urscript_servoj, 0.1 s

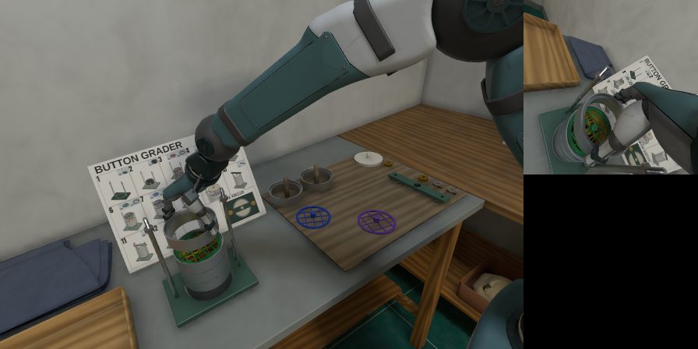R joints -14 25 98 20 0, 646 166 195, -1 0 -100, 97 25 -1, 96, tips 15 -14 122, 21 110 123, 4 107 125. Torso joints 592. Base. Camera 177 376 586, 63 -58 -51, -72 -68 -11
servoj([-0.2510, 0.4394, 1.7093, 0.3526, -0.0011])
rq_move(0)
set_thumb([0.015, -0.014, 0.122])
set_index([0.021, 0.110, 0.123])
set_middle([0.004, 0.107, 0.125])
set_torso([0.592])
set_base([0.000, 0.000, 0.0000])

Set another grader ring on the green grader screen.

servoj([-0.2510, 0.4543, 1.7260, 0.3190, -0.0009])
rq_move(10)
set_thumb([0.012, -0.001, 0.124])
set_index([0.020, 0.093, 0.127])
set_middle([0.006, 0.092, 0.126])
set_base([0.000, 0.000, -0.0001])
